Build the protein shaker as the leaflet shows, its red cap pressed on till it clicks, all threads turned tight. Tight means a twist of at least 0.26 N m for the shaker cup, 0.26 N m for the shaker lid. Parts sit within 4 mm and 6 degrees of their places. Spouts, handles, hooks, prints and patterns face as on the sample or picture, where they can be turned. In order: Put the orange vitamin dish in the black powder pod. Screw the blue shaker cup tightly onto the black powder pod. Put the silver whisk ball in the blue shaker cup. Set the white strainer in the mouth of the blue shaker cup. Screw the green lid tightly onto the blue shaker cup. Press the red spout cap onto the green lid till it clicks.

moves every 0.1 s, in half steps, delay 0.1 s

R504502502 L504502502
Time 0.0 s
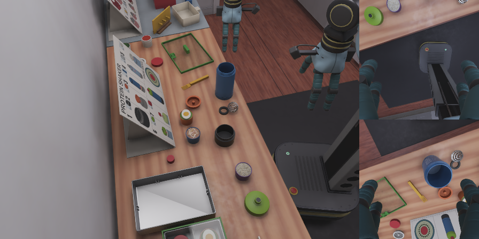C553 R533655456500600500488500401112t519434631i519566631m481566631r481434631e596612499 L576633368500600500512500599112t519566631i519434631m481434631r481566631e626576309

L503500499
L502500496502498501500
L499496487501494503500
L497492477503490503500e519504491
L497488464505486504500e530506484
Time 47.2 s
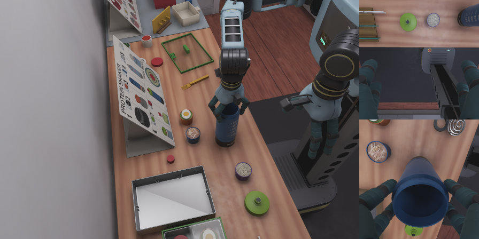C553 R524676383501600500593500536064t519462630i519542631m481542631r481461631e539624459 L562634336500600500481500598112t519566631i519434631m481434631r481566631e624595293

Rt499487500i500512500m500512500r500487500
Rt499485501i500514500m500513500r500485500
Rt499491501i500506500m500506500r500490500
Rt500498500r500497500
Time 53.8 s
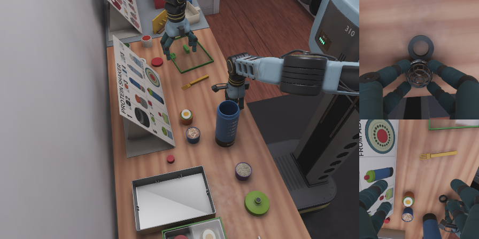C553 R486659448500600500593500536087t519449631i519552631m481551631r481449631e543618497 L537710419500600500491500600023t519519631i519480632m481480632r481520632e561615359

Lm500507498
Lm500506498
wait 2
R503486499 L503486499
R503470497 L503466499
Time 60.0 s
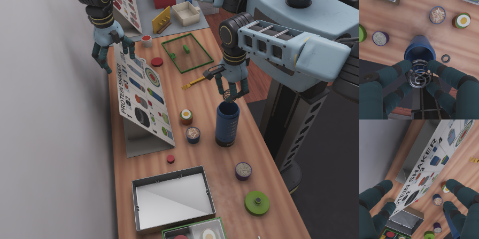C553 R437635412500600500574500567069t519457631i519543631m481543631r481458631e478604475 L525653383501600500458501591021t519519631i519482631m481482631r481519631e574581323

R499512643500492500500t500496500
R499516644501492498500 L505508498
R498518646501490498500
R496520646501490498500
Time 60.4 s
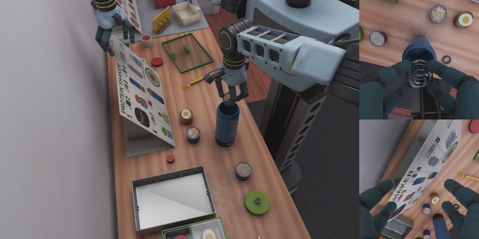C553 R436636437500600499571501571070t519456631i519543631m481543631r481457631e483609496 L525656384500600500458501591021t519519631i519482631m481482631r481519631e573582322

R495520647503490499500
R498520646502492501500
R498520646502492501500
R499524644502492501500
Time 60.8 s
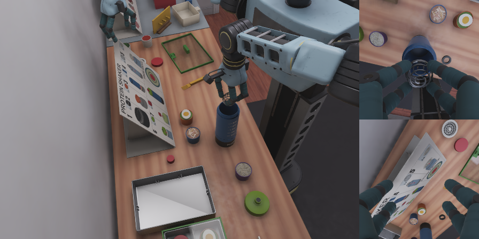C553 R434639457500600499567500574071t519456631i519543631m481543631r481456631e488613507 L525656384500600500458500591021t519519631i519482631m481482631r481519631e573582322

R498532642501492498500
R497548637501492498500
R497564628500490500500
R497584616502490501500
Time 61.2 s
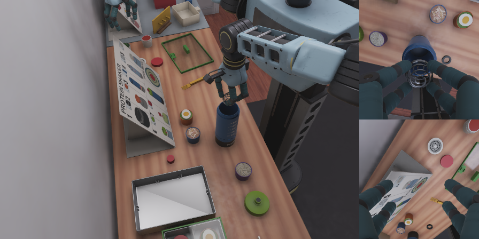C553 R433643479500600499564500577071t519456631i519543631m481543631r481456631e496617518 L525656384500600500458500591021t519519631i519482631m481482631r481519631e573582322

R501602598502490501500
R503620577502492501500
R503632555502492501500
R504640536502492501500
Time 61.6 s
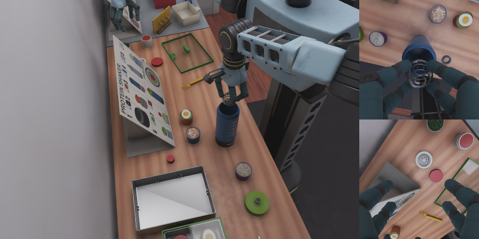C553 R431658496501600499560500580071t519456631i519543631m481544631r481456631e504622525 L525656384500600500458501591021t519519631i519482631m481482631r481519631e573582322

R505644519501492503500
R507644509499492502500
R507644503499492502500
R509636499499492502500
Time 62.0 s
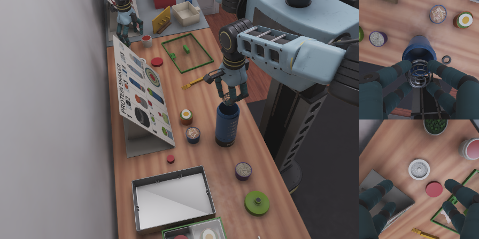C553 R431680501501600500556500583071t519456631i519543631m481544631r481456631e507623527 L525656384500600500458501591021t519519631i519482631m481482631r481519631e573582322

R508624497499492502500
R508604497
R508582497500496500500
R508554497
